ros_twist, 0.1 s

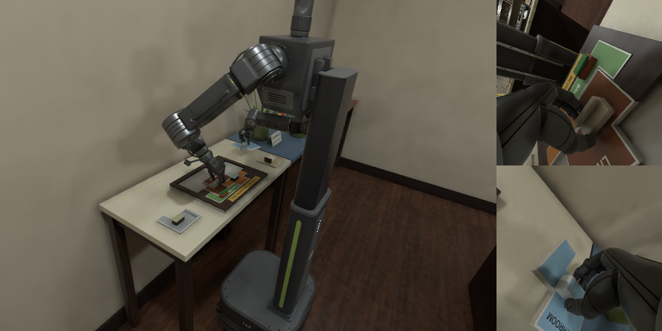R 383 -284 76, -17 -28 -94, 95 -29 -9, 21, tips 12 21 104, 20 54 105, 6 55 105, -8 36 47, -19 35 43. L 297 93 42, 6 -34 -94, 100 1 6, 26, tips 13 -18 105, 20 -57 105, 6 -57 106, -8 -34 48, -18 -34 44. Base. Camera -329 949 712, 43 -77 -48, -85 -52 8

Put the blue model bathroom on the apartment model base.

right_twist: {linear: {x: 0.006, y: 0.092, z: 0.007}, angular: {x: 0.35, y: 0.13, z: 0.95}}
right_gripper: {position: 0.006}
right_thumb: {thumb_x: 0.000, thumb_y: 0.000, thumb_z: 0.000}
right_index: {index_x: 0.000, index_y: 0.000, index_z: 0.000}
right_middle: {middle_x: 0.000, middle_y: 0.000, middle_z: 0.000}
right_ring: {ring_x: 0.000, ring_y: 0.000, ring_z: 0.000}
right_little: {little_x: 0.000, little_y: 0.000, little_z: 0.000}
left_twist: {linear: {x: -0.001, y: -0.001, z: 0.129}, angular: {x: 0.00, y: 0.00, z: 0.00}}
left_gripper: {position: 0.037}
left_thumb: {thumb_x: 0.000, thumb_y: 0.069, thumb_z: -0.010}
left_index: {index_x: -0.001, index_y: -0.056, index_z: 0.000}
left_middle: {middle_x: 0.000, middle_y: -0.067, middle_z: -0.009}
left_ring: {ring_x: 0.001, ring_y: -0.003, ring_z: 0.014}
left_little: {little_x: -0.003, little_y: 0.010, little_z: 0.020}
cmd_vel: {linear: {x: 0.000, y: 0.000}, angular: {z: 0.00}}
